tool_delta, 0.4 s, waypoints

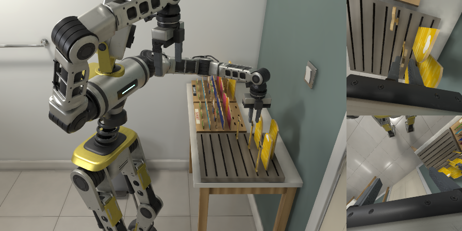R -16 369 874, 0 100 0, 48 0 88, 110. L 348 742 1127, 0 100 0, 100 0 0, 19. Base. Camera 927, -1 54 84, 100 1 0

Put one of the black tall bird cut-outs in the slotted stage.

R500500500 L500500545499500501500 B500500500
